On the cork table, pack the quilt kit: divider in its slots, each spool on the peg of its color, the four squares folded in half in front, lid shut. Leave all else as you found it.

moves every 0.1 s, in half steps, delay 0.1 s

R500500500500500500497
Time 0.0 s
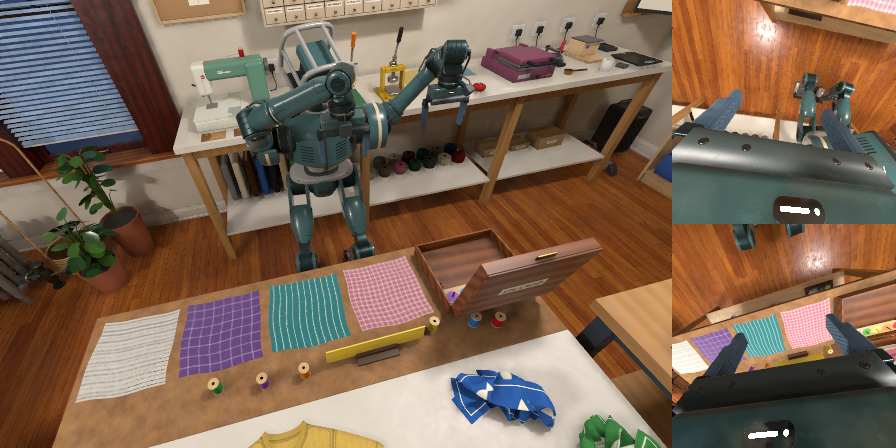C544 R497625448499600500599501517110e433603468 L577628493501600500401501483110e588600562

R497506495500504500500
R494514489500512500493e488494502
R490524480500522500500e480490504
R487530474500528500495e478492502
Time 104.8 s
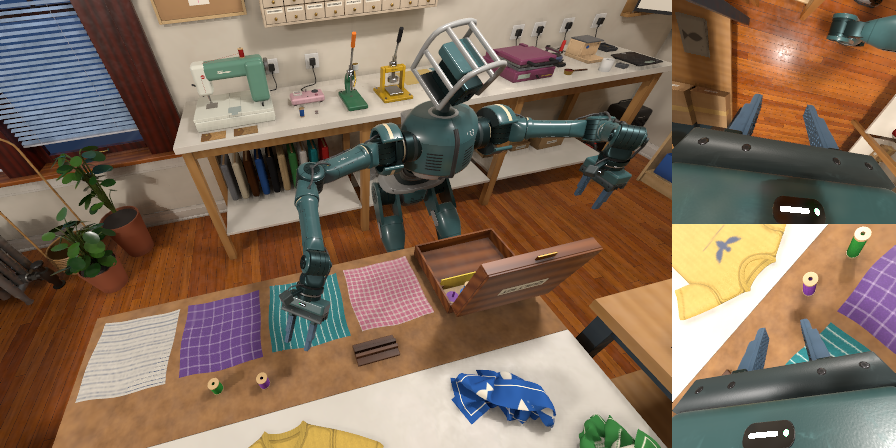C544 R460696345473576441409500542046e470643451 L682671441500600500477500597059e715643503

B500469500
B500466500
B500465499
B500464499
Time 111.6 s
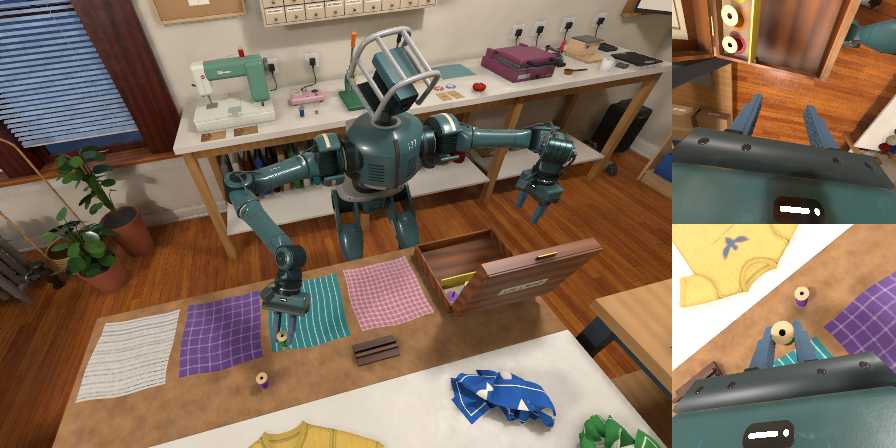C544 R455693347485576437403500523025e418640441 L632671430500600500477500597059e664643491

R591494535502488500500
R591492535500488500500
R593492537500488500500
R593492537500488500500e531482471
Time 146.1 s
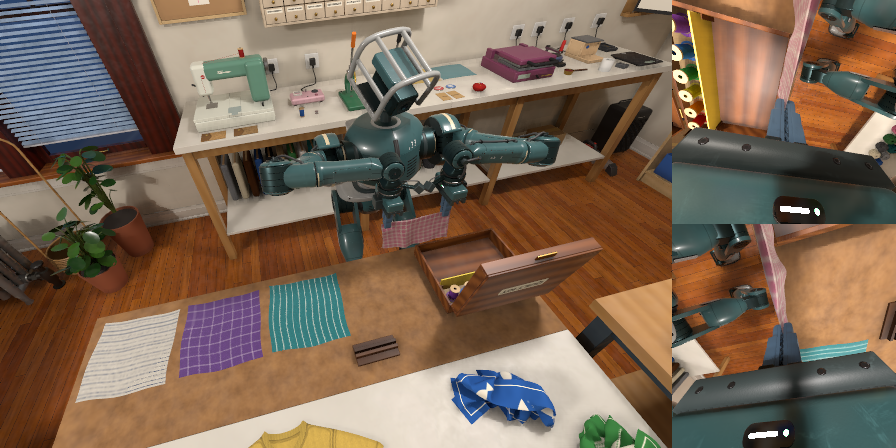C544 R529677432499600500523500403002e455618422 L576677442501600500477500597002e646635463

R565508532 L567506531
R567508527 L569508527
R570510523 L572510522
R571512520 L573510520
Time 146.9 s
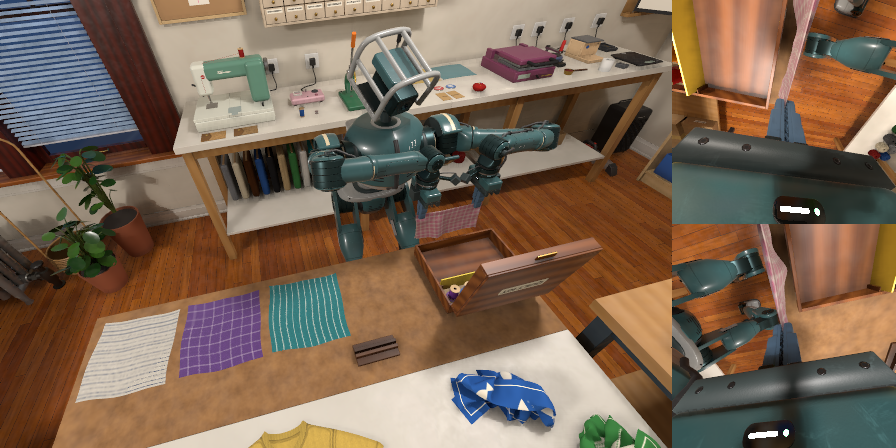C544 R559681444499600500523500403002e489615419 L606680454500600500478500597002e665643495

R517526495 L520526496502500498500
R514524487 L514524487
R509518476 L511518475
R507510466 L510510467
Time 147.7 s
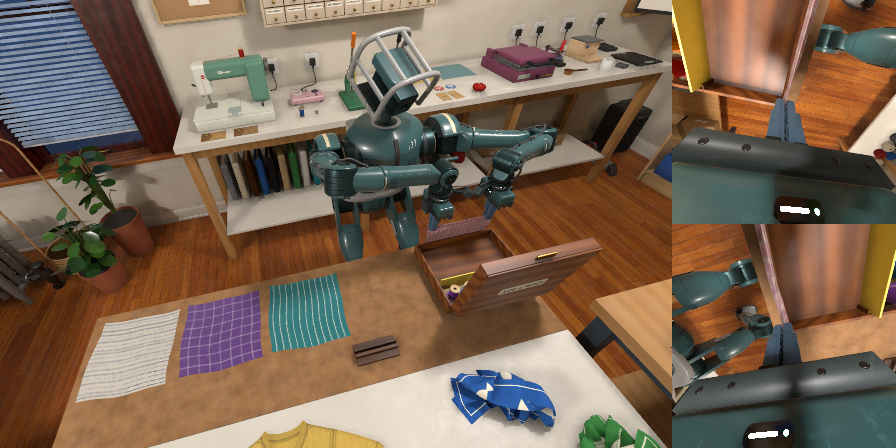C544 R566689436500600500523500403002e494621418 L613688446501600501478499597002e666647496

R506504470e500502500 L507504472
R504502479 L506502478
R502502489 L504502489
hold
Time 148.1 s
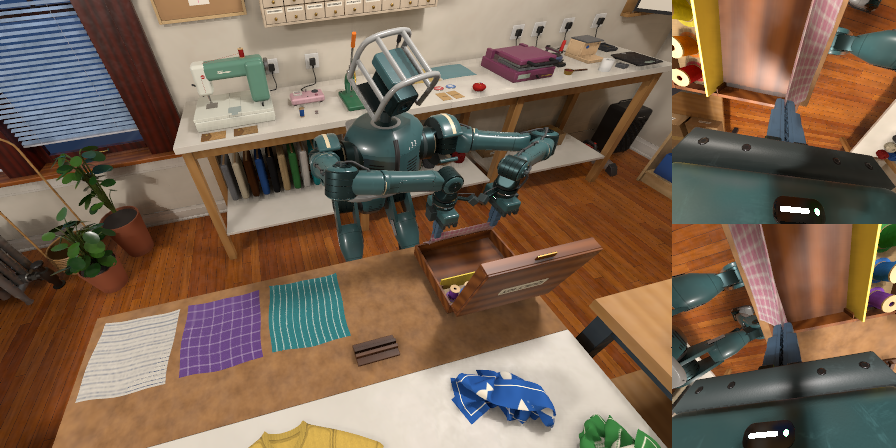C544 R568690429500600500524500403002e494622417 L615689439501600501478500597002e665648492

R500500500 L500500500
hold
hold
R501504494 L501504494
R503510485 L504510487
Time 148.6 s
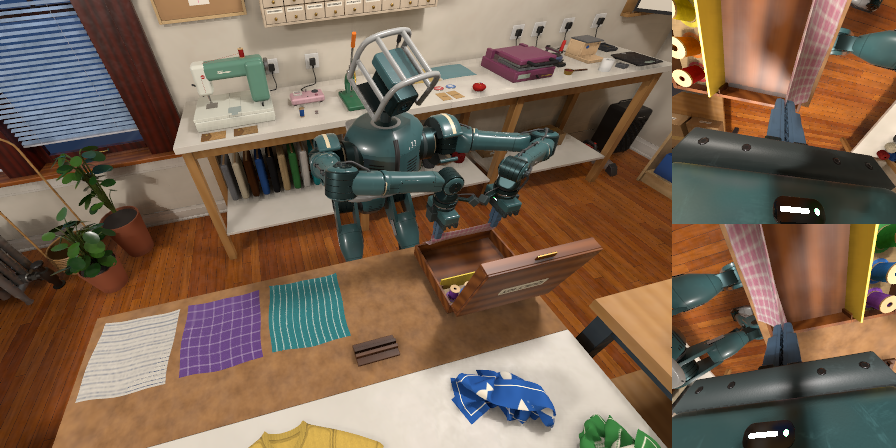C544 R568690429500600500524500403002e494622417 L615689438501600500478500597002e665648492

R506516478 L506518478
R507520472 L507522474e496498489
R506522470 L507524472e498502490
R506522470 L505524473498500502500e496506489
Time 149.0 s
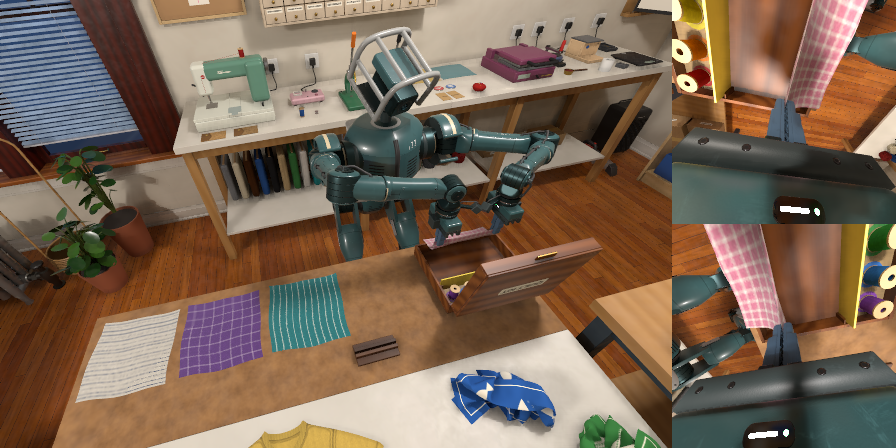C544 R569693423500600500524500403002e495625417 L616693434501600501478500597002e664648489

R507524472 L505526473
R507524472 L507526472
R507524474 L505524475
R506524476 L506524476
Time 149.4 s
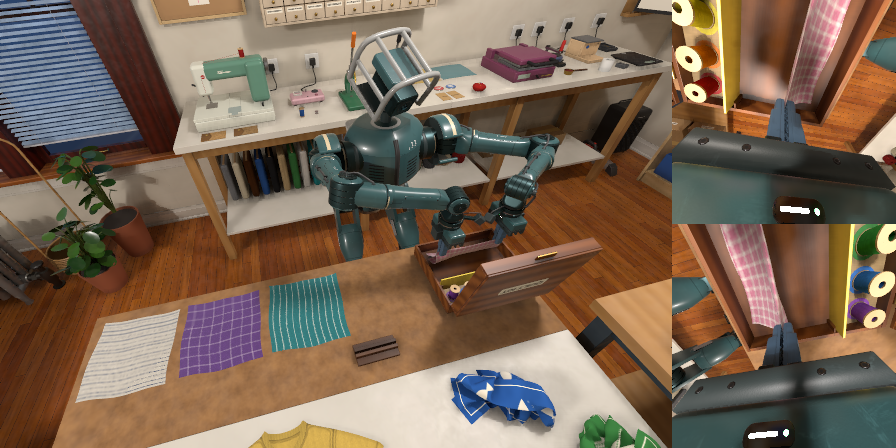C544 R571699417499600500524500403002e497629416 L618699428500600500478500597002e663650487

R504526481 L504526481
R505526483 L505528483
R505526483 L503526485
R503526485 L501526485
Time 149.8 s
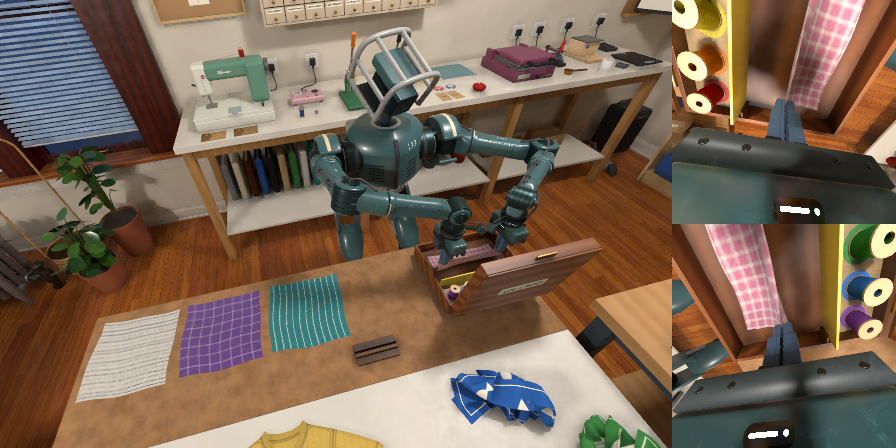C544 R572704413499600500524500403002e498633415 L619704423500600500478500597002e662652484

R503526485 L503526485
R503528485 L503528485
R504526487 L503526485
R504520487 L504520487
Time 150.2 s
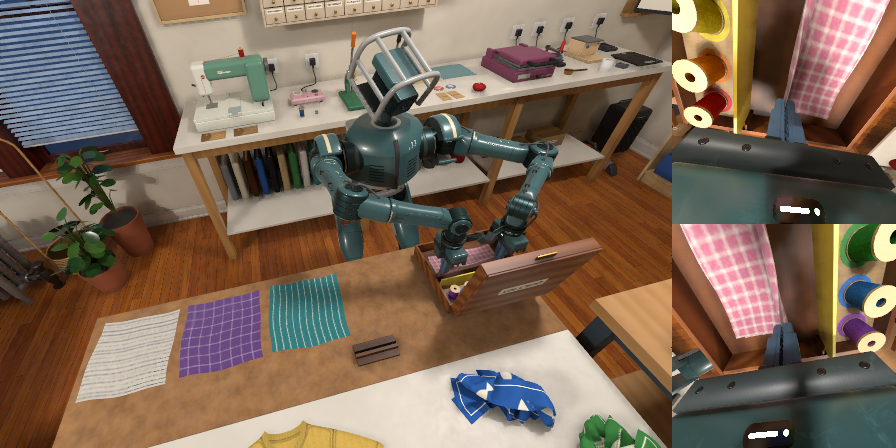C544 R572710410499600500524500403002e500637414 L619710420500600500478500597002e661654482

R504516487 L504516487
R502514487 L504514487
R502510489 L502510489
R502506491 L501506494
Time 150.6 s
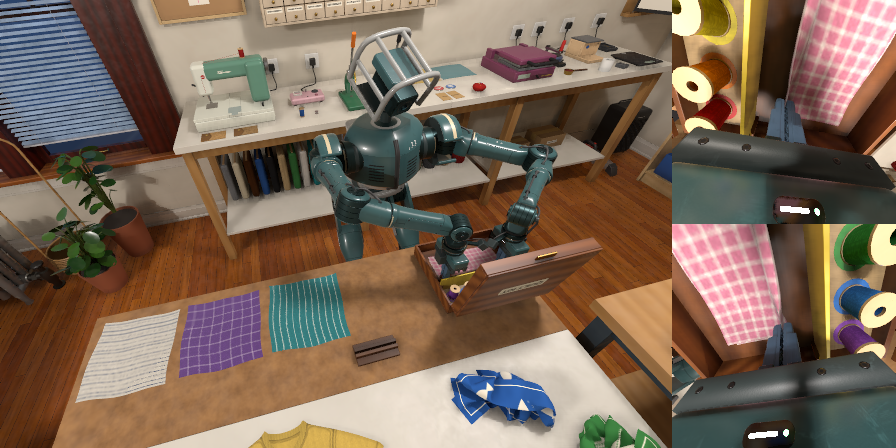C544 R573714407500600500524500403002e501639414 L620714417500600500478500597002e660656480

R501504496
R500502500
L500500500
hold
R500500500500500500522 L502500500500498500522
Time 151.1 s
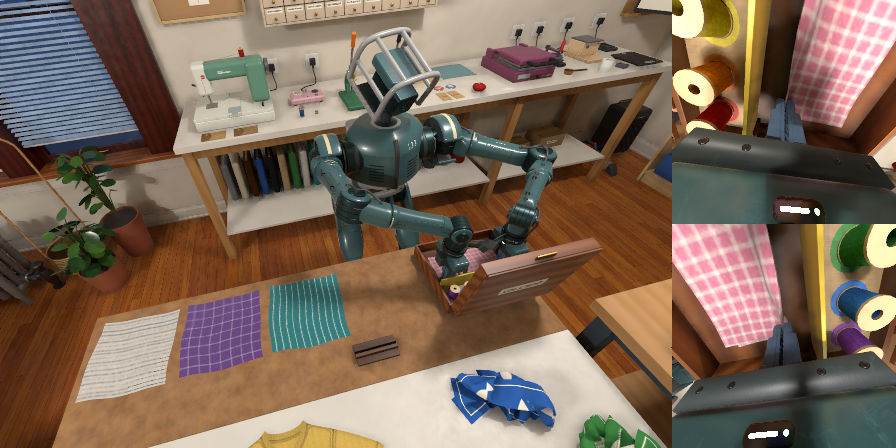C544 R573714406500600500524500403002e501640414 L620714417500600500478500597002e660656480

hold
L500500500
hold
hold
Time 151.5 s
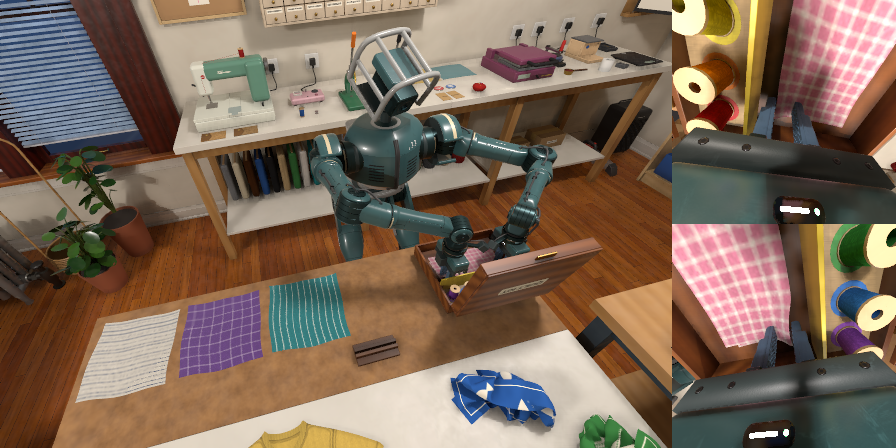C544 R573714406500600500524500403024e501640414 L620714417500600500477500597024e660656480

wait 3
R500494500 L500494500
R500486500 L500488500
R500478500 L500478500
R500474500 L500474500
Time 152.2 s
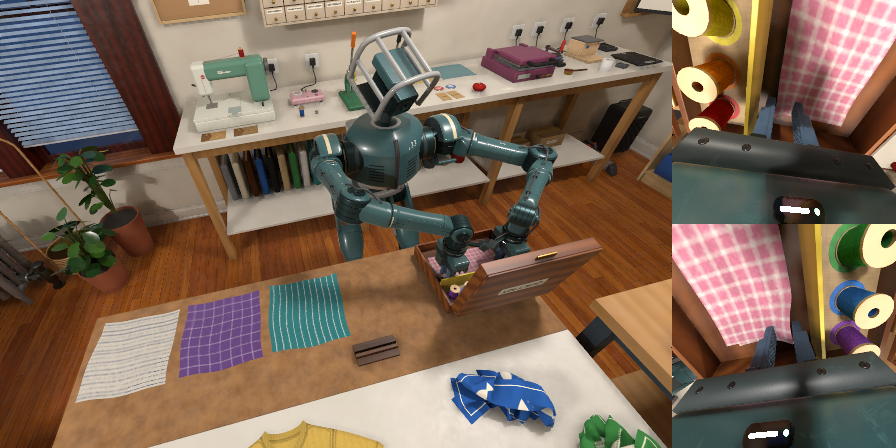C544 R573713406500600500524500403024e501639414 L620713417500600500477500597024e660656480

R500472500 L500472500
R500470500502500500505 L498470500500500500505
R498464502 L498462502
R497454505500502500509 L499454504500500500507
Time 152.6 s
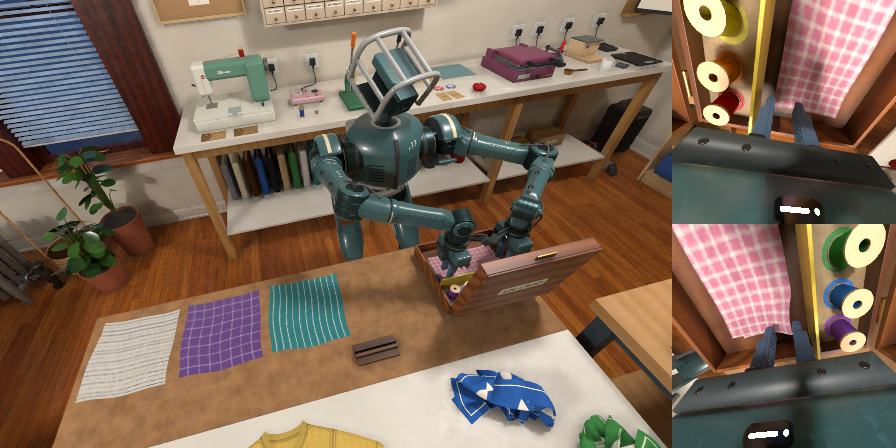C544 R573707406500600500524500403027e500637415 L620707417500600500477500597029e660654480

R498448509 L500450508e502476502
R500448508500500500504 L500448508500500500504
R499456506 L497456507
R499470504 L499470504
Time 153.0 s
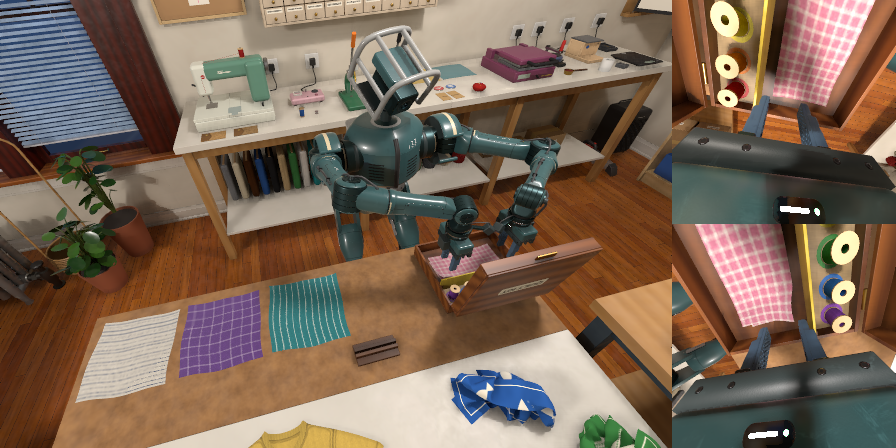C544 R573696408500600500523500403040e499630415 L620696418500600500477501597040e660649480

R500484502 L498484502
hold
hold
hold
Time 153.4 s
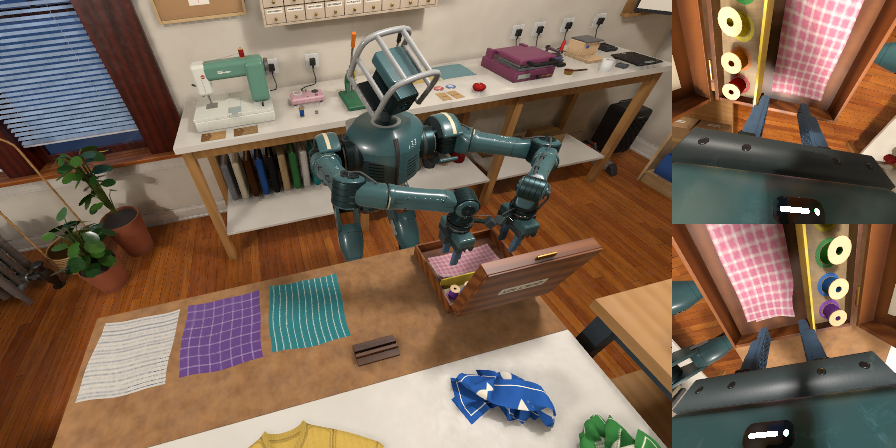C544 R573692408500600500523500403040e498628416 L620692419500600500477500597040e660648480

R499510496496500499497
R499522494491500498491
R496536493489500498500
R496544491485500497494
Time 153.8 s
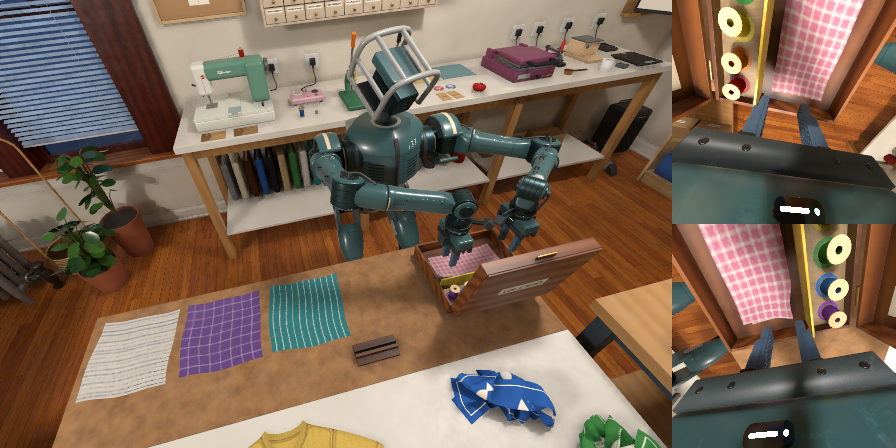C544 R573695407501600496523496403031e498629416 L620692419501600500477500597040e660648480

R498546488485500497500
R498544488485500497500
R498540492487500498500
R499532494494500499500e504504501
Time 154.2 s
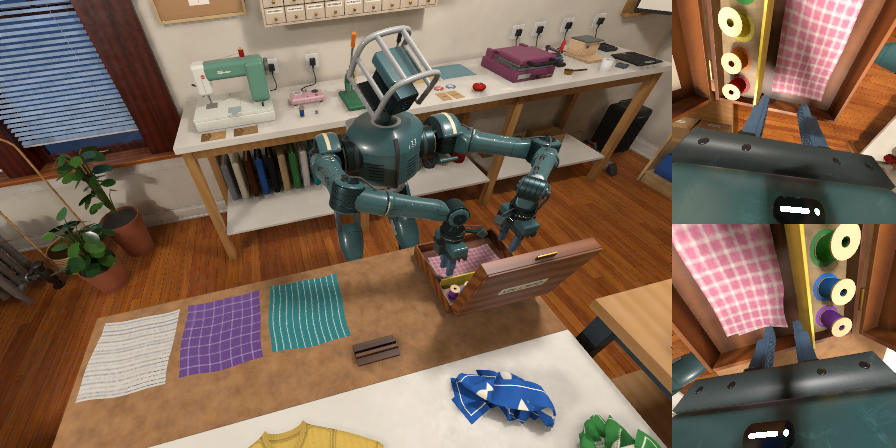C544 R572705405503599485523485404026e497631415 L620692419500600500477500597040e660648480

R499526496498500498500
R500522498
R500522498
R502522498
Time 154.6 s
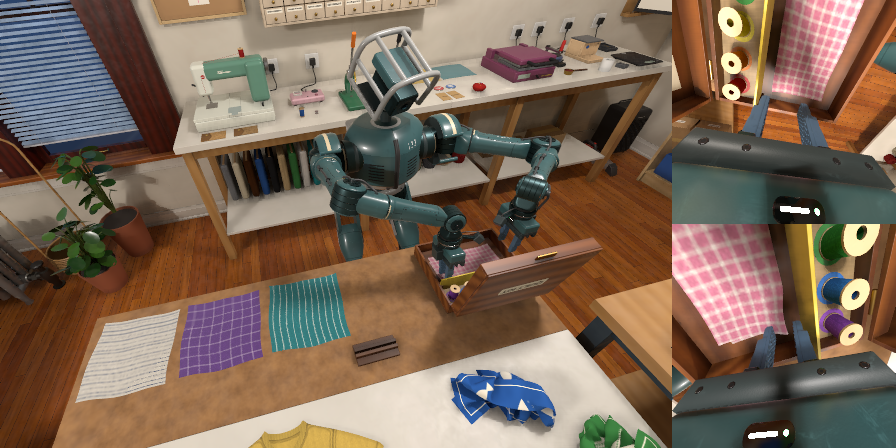C544 R572711404504598483523483404026e498633415 L620692419501600500477500597040e660648480

R502516498
R500512500
R500506500
hold
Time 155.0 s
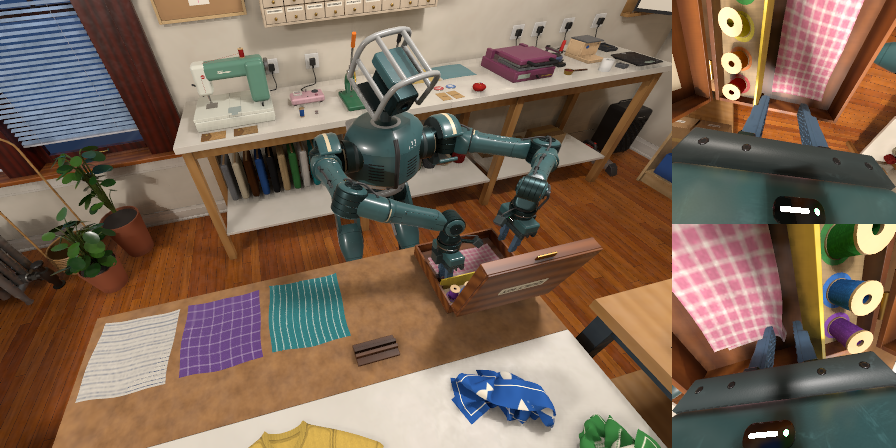C544 R572714404504598483523483404026e499635414 L620692419501600500477500597040e660648480

hold
hold
R500500500500500500492
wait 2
R500500500500500500493
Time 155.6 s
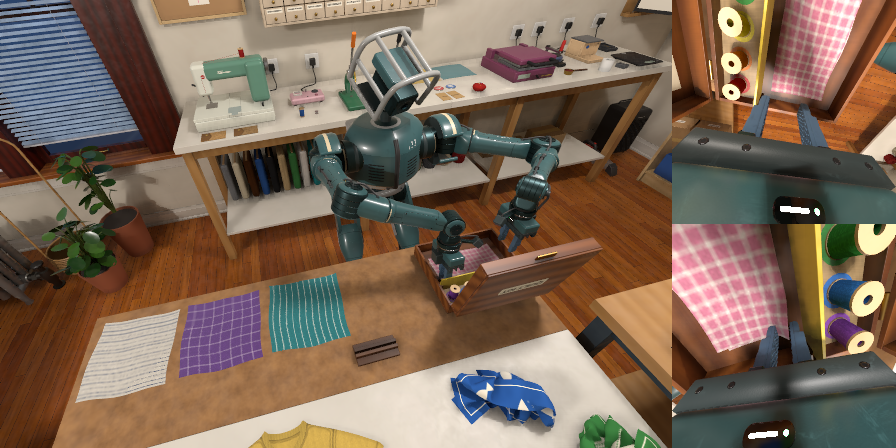C544 R572714404504598483523483404018e499635414 L620692419501600500477500597040e660648480

hold
R500500500500500500496
hold
R500500500500500500497
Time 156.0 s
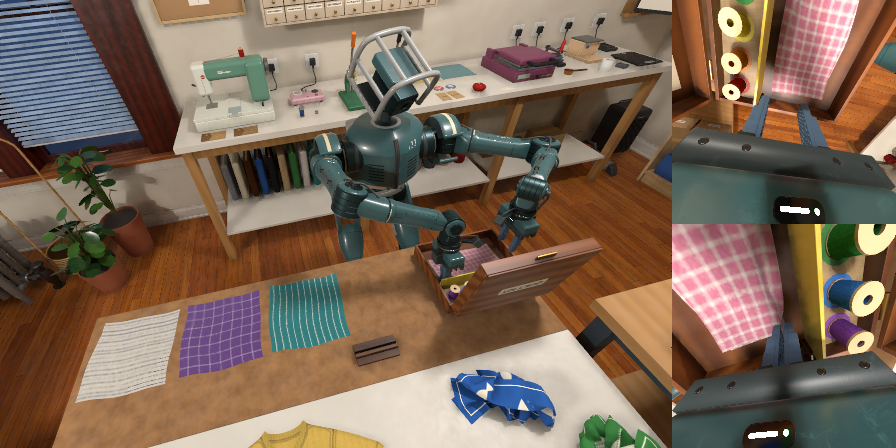C544 R572714404504598483523483404004e499635414 L620692419501600500477500597040e660648480

hold
hold
hold
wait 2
R500502500500500500516
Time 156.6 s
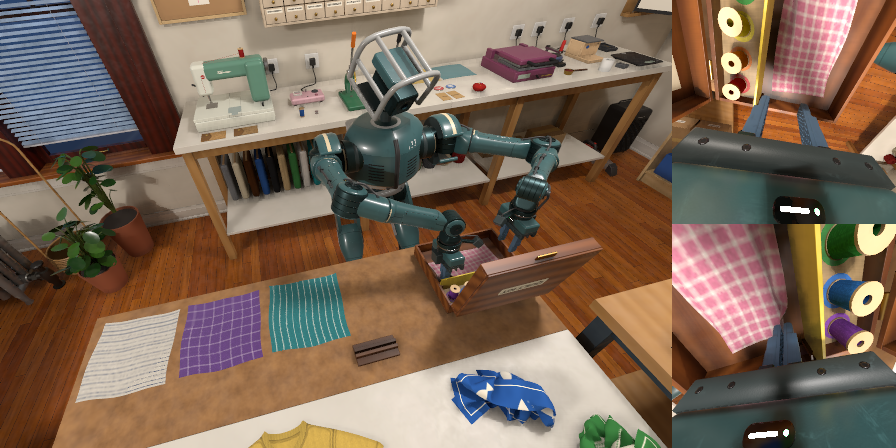C544 R572714404504598483523483404002e499635414 L620692419501600500477500597040e660648480

hold
hold
hold
hold
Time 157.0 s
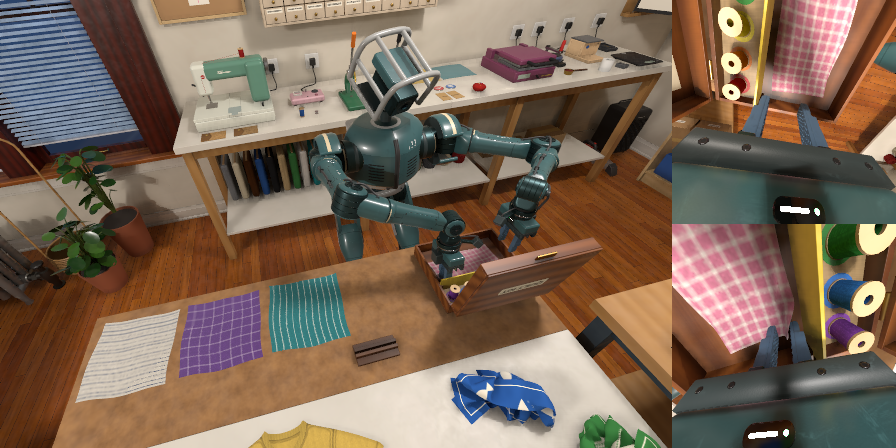C544 R572714404504598483523483404018e499635414 L620692419501600500477500597040e660648480

hold
R500496498
R500492498
R501486496
R501484496
R501480496
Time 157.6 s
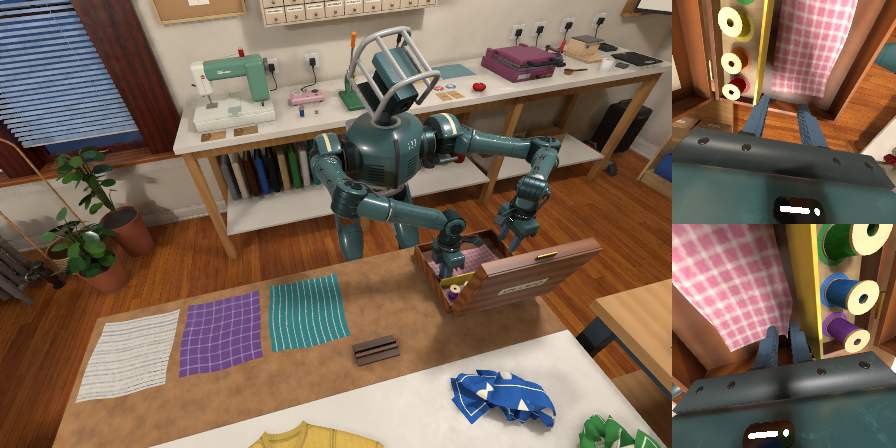C544 R572713404504598483523483404018e499635414 L620692419501600500477500597040e660648480

R501476496
R502472498
R500470500500500500507
R499464506506500501500
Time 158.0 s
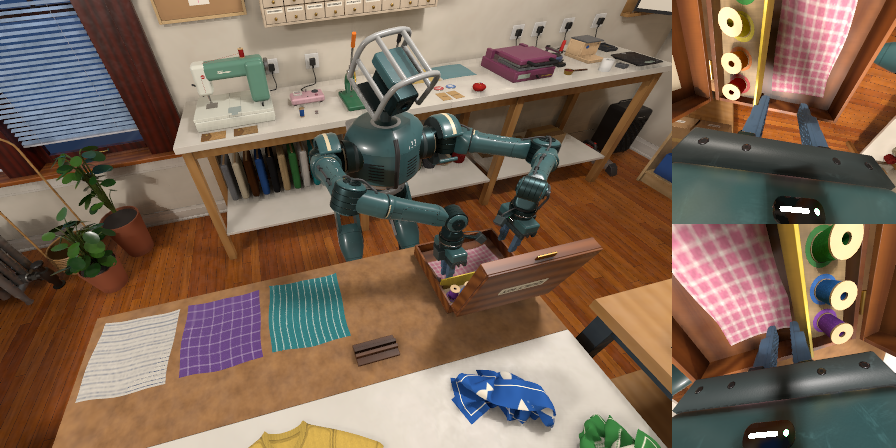C544 R572708403504598483523483404018e498632415 L620692419501600500477500597040e660648480

R501456514513500504513
R502452518515500505500
R502452522517498505506
R502458518517500503500
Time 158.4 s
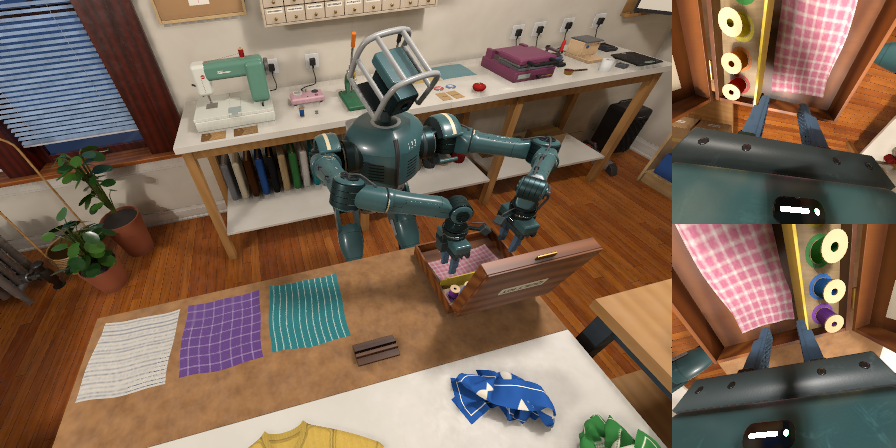C544 R572698405502600490523490403035e498629416 L620692419500600500477500597040e660648480

R502470512513500504500
R501484506
hold
hold
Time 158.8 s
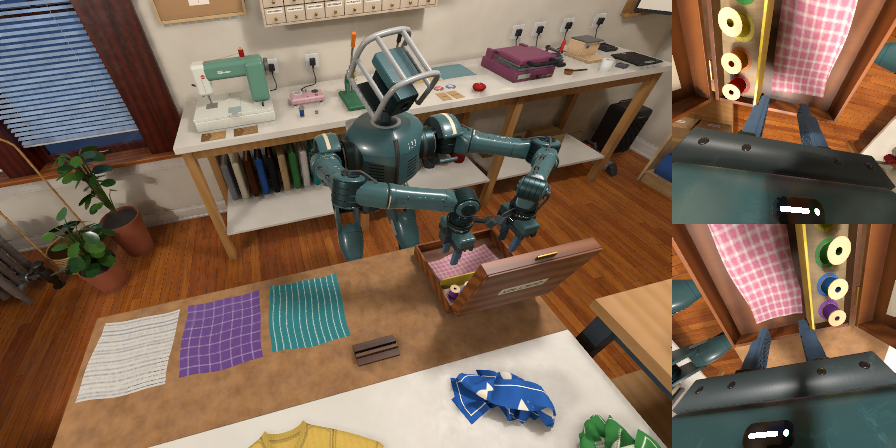C544 R573692408499600500524500403040e499628416 L620692419500600500477500597040e660648480

hold
hold
R481502496 L481500496
R460502492 L460502492
R436502488 L436502488e478494462
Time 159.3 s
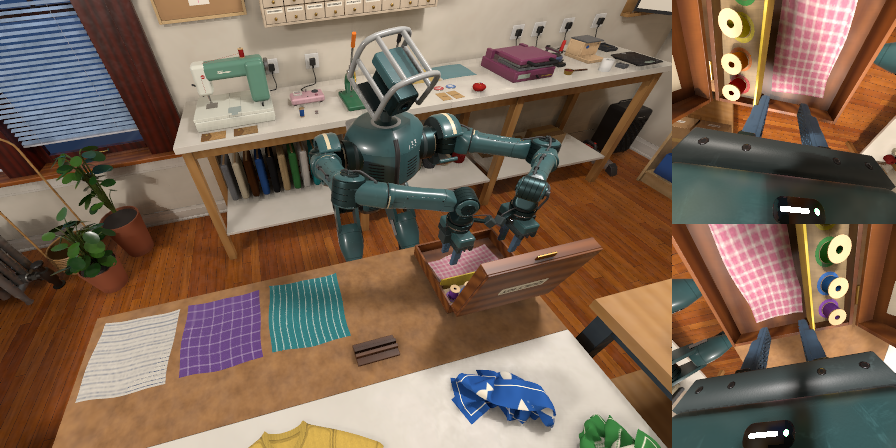C544 R571692408499600500524500403040e497628416 L618692418500600500477500597040e660648479

R422502485500500500503 L422502485500502500503e470492451
R415502484 L413500485e462496444
R413502485 L411502485e456496442
R415504484502502500500 L413502485
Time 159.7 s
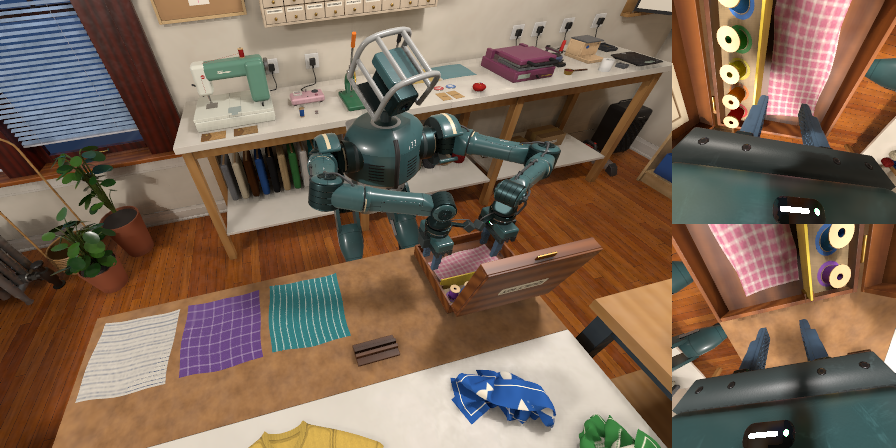C544 R555692405500600499524499403043e481627414 L602692415501600500478500597043e653647468

R413504483e420496510 L413502485
R413504483e421498514 L413504485
R415506484 L415508484
R417510484 L417510484
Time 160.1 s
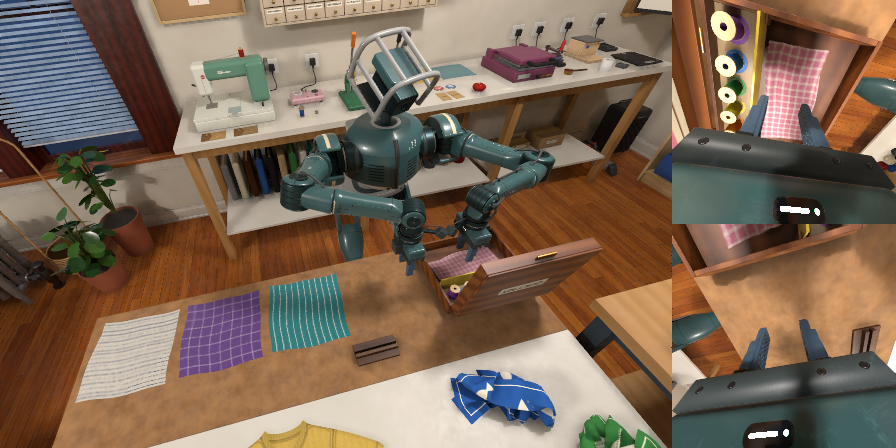C544 R536693401500600500523500403043e463627416 L583693412501600500477500597043e642646456

R423510483 L424510485
R423510483 L425512484
R423512483 L423514483
R423514483 L424514485e435502468
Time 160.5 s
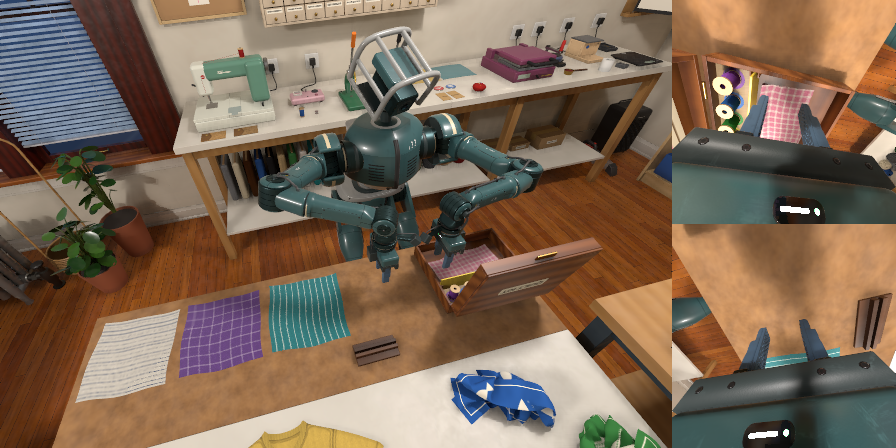C544 R519695397500600500523500403043e448630420 L566695408500600500477500597043e629647447

R427514484 L428514486e440498475
R440512487e460506524 L440510487
R459508490 L459506490
R480502494 L481504496
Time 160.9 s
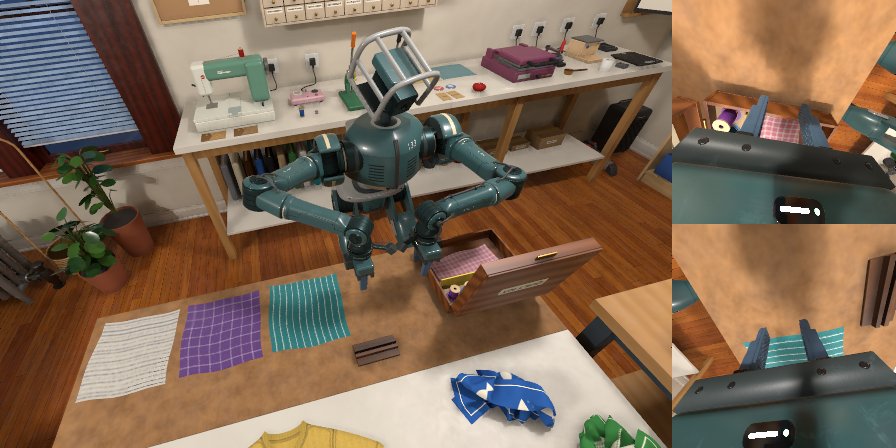C544 R503698394500600501523501403043e436633426 L550698404501600500478500597043e615648441

L494502499
R500500500
hold
hold
B500498500
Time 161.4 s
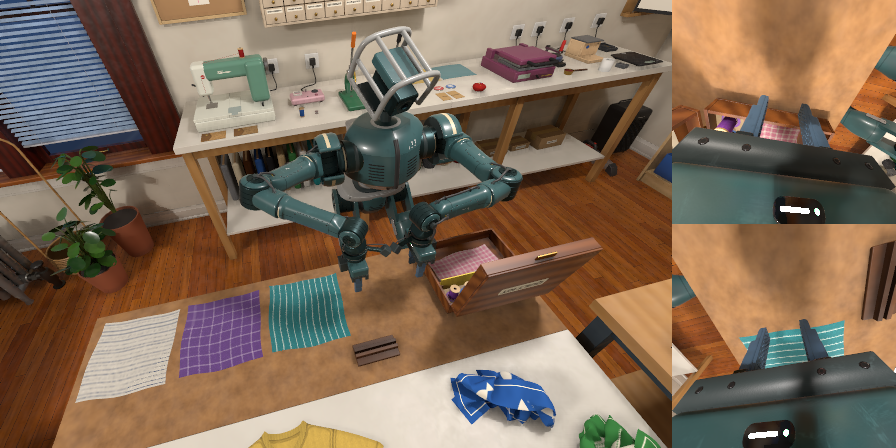C544 R501698393500600501523501403043e434633427 L548698404500600500478500597043e612648440

B500494500
B500489500
B500484500
B500479500
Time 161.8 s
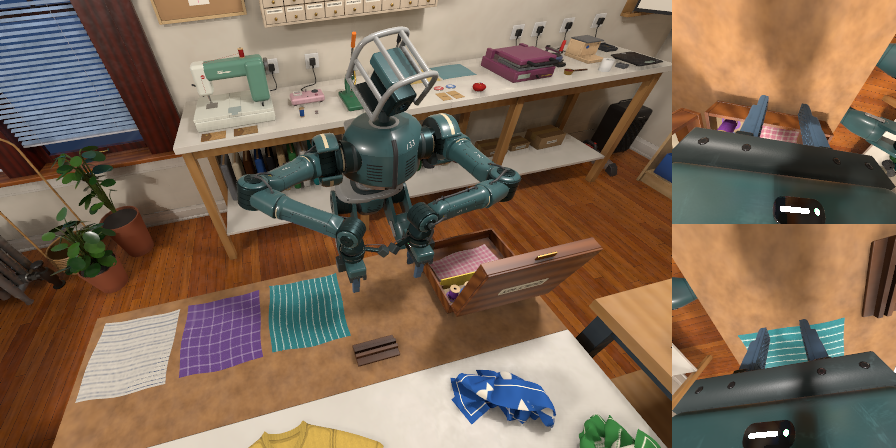C544 R499698392500600501523501403043e432633426 L545698403500600500478500597043e610648439

B500476500
B500473499
B500470499
B500468500
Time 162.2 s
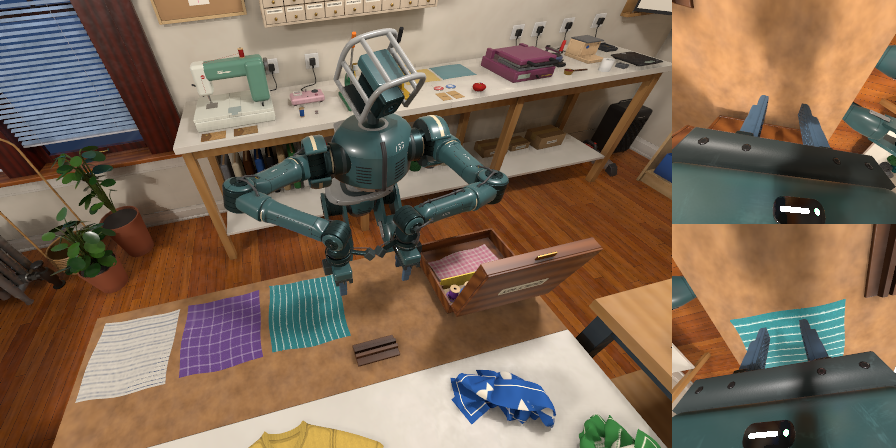C544 R488698390500600501523501403043e422633424 L535698401500600500478500597043e600648437

B500466500
B499464500
B499464499
B500464499
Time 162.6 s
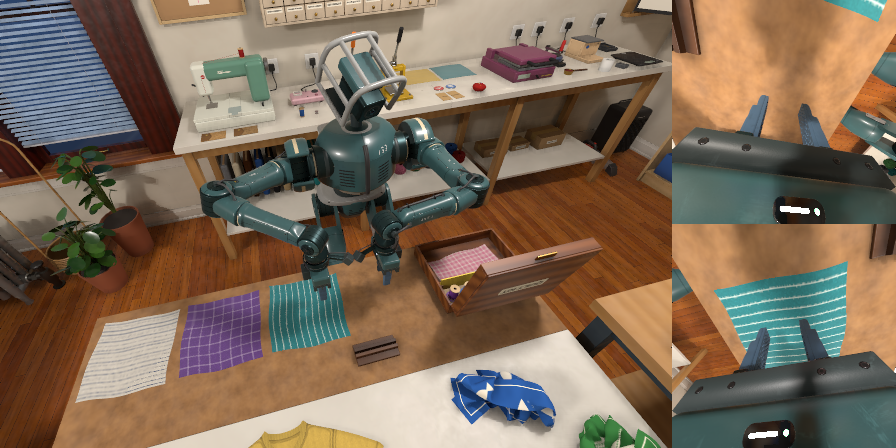C544 R473698387500600501523501403043e407633420 L520698397500600500478500597043e585648433

B500463500
B500464500
B500466499
B500468499
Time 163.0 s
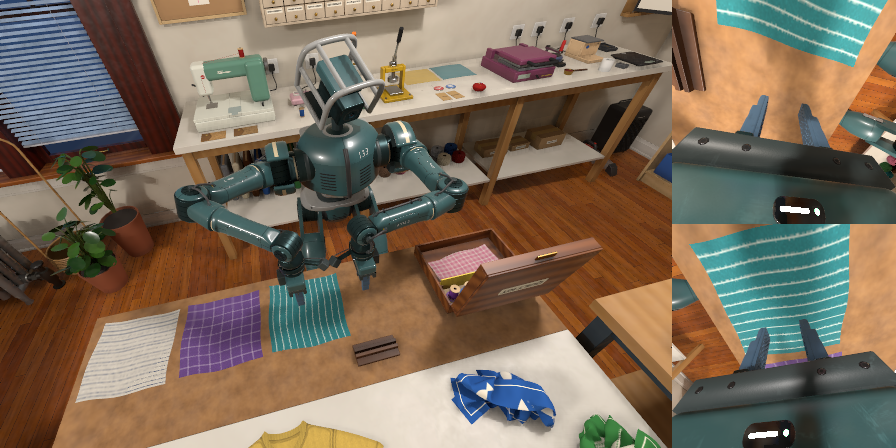C544 R458698383500600501523501403043e391633417 L504698394500600500478500598043e570648430

B500471500
B500474500
B500478500
B500482500
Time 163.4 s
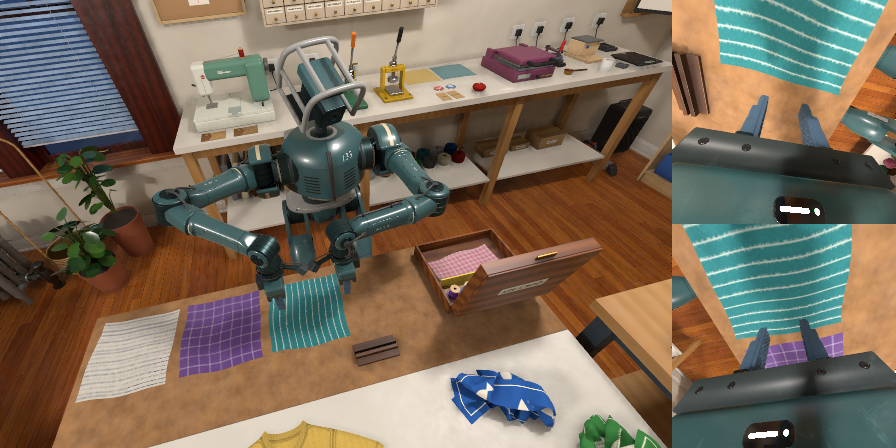C544 R445698380500600501522501403043e378633414 L491698391500600500478500598043e557648427

B500486500
B500490500
hold
hold
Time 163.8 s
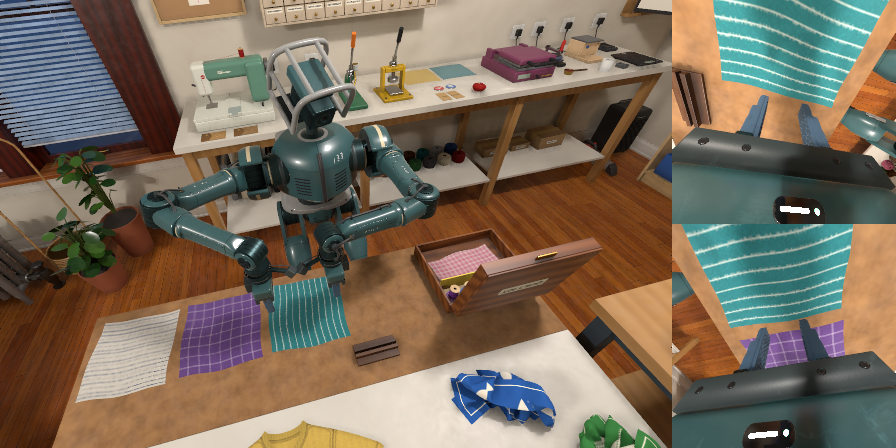C544 R438698379500600501522501403043e372633413 L485698389500600500478500598043e550648425

hold
R498510500 L500510500
R498522500500502500500 L500522498500502500500
R496534503 L499534496
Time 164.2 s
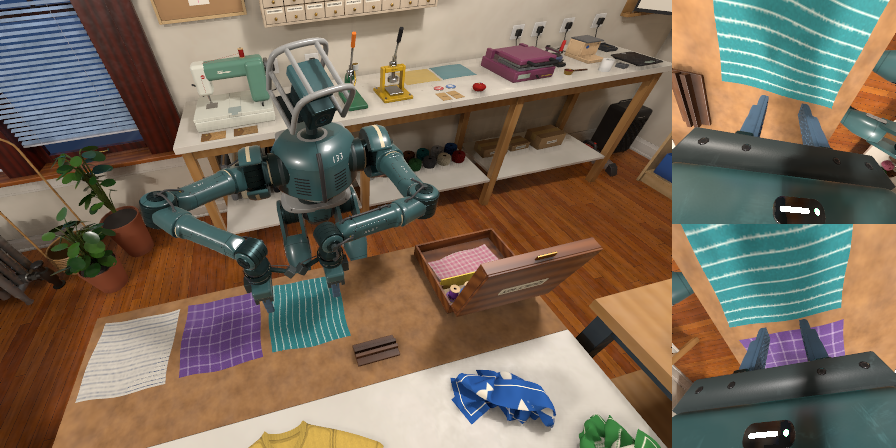C544 R438699379500600500523500403043e372634413 L485699390500600500478500598043e550648425

R496542503500502500500 L497542496500502500500
R495546503 L498546498
R495546503498504500500 L499544496500504500500
R496542503 L499542496
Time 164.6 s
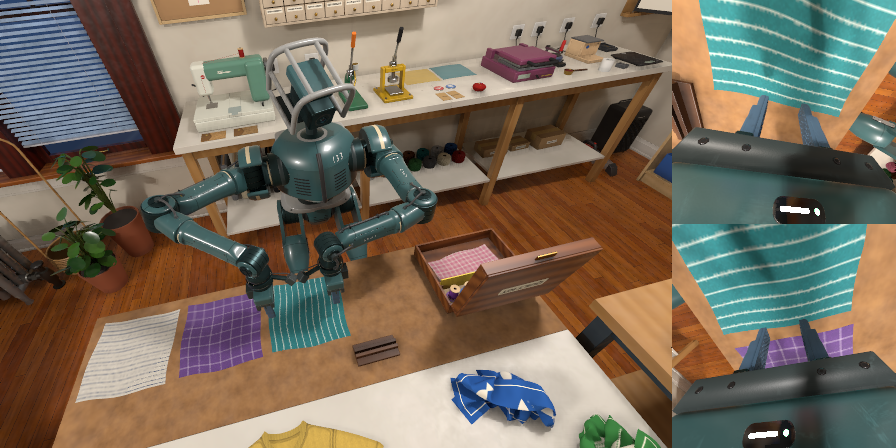C544 R437708379500600501521501402043e371637412 L485708389500600500480500598043e550653425

R496538503500502502500 L500538498500502500500
R498528500 L500528500
R500518500 L500516500
R500510500 L498512500
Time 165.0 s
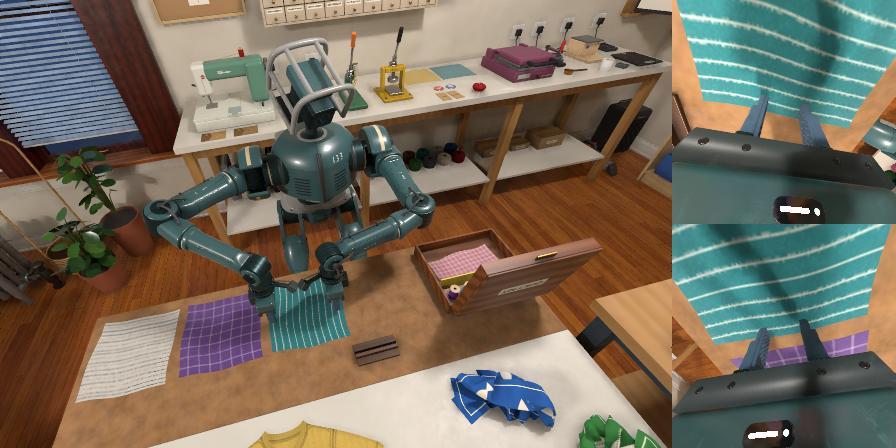C544 R437716380499600500519500402043e372640411 L485716388500600500482500598043e549657425

R500510500 L500510500
R500510500 L500508500
R500506500 L500506500
hold
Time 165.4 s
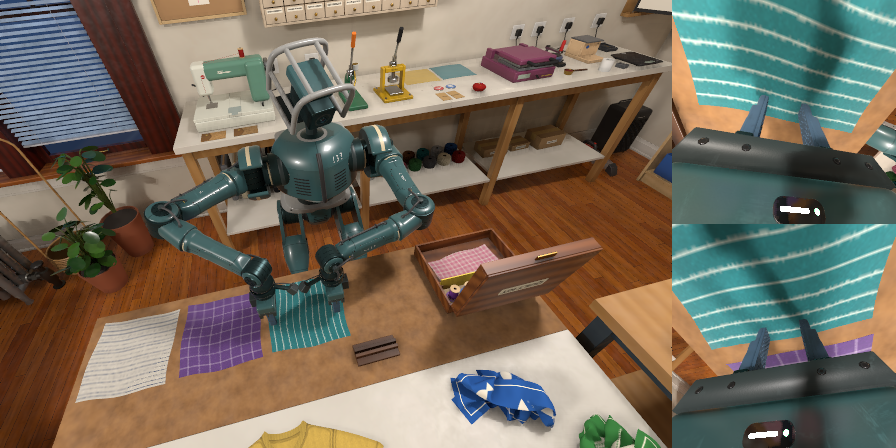C544 R437718380499600500519500402043e372641411 L484718388500600500482500598043e549658425

hold
R500504500500500500490 L500506500500500500490
R500504500500500500490 L500506500500500500490
R500504500500500500490 L500506498500500500490
R500504498500500500490 L502506498500500500490
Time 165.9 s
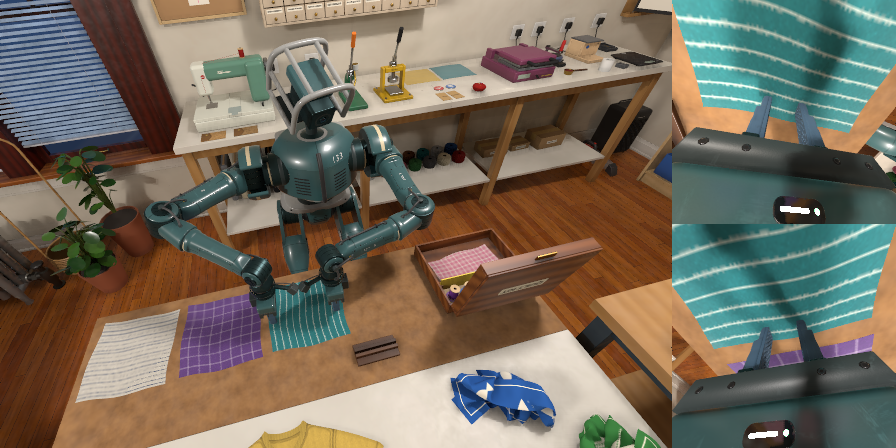C544 R437718380499600500519500402033e372641411 L484718389500600500482500598034e549658425

R500504498500500500490 L502506500500500498490
R500504500500500500490 L502506500500500498490
R498504500500500500490 L502506500500500500490
R498504498500500500493 L502506498500500500492
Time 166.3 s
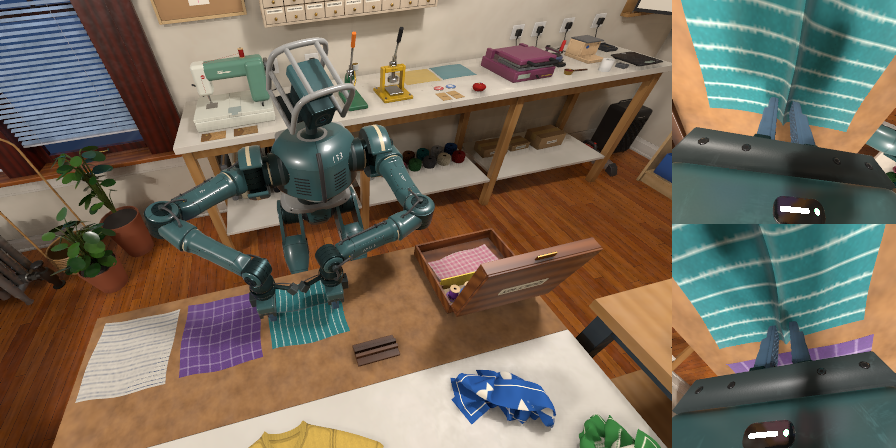C544 R437718380499600500519500402015e372641411 L484718389500600500482500598015e549658425

R500504498500500500494 L502506498500500498494
hold
L502506500500500500495
hold
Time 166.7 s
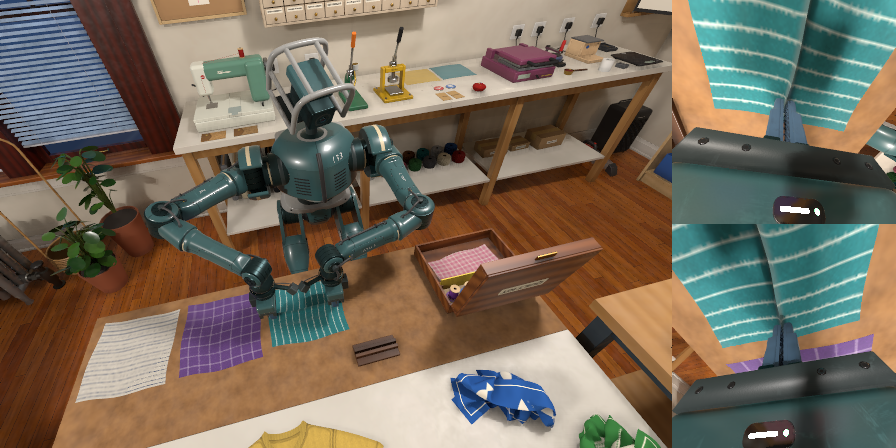C544 R437718380500600500519500402002e372641411 L484718388500600500482500598004e549658425

hold
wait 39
R500498500 L502498500
R500488500 L502488500
R500474500e497484505 L500474498
